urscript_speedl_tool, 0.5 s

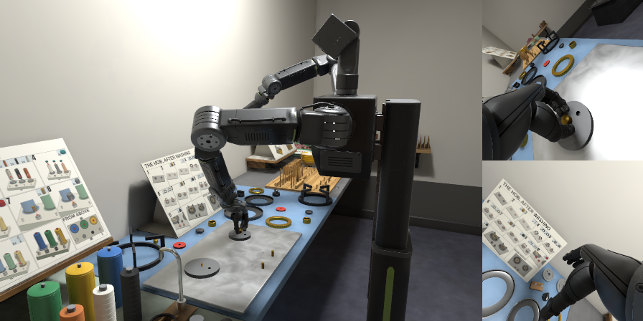R 33 187 1557, 0 100 0, -93 0 36, 81, tips 13 -10 103, 18 89 104, 3 89 105, -11 90 102, -24 88 86. L -3 517 1215, 0 100 0, -50 0 -86, 22, tips 13 -21 104, 21 -56 105, 5 -56 105, -8 -34 51, -18 -33 46. Base. Camera 555, 0 21 98, 100 0 0

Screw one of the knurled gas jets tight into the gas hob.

speedl(in_tool([-0.001, 0.000, 0.000, 0.00, 0.00, 0.00]), a=5) # right
rq_move(0) # right
set_thumb([0.000, 0.000, 0.000]) # right
set_index([0.000, 0.000, 0.000]) # right
set_middle([0.000, 0.000, 0.000]) # right
set_ring([0.000, 0.000, 0.000]) # right
set_little([0.000, 0.000, 0.000]) # right
speedl(in_tool([-0.001, 0.003, 0.001, -0.01, -0.01, -0.92]), a=5) # left
rq_move(186) # left
set_thumb([0.002, 0.000, 0.000]) # left
set_index([-0.002, -0.001, 0.000]) # left
set_middle([0.000, 0.000, 0.000]) # left
set_ring([0.000, -0.002, 0.006]) # left
set_little([0.001, 0.000, 0.002]) # left
set_base([0.000, 0.000, 0.000])
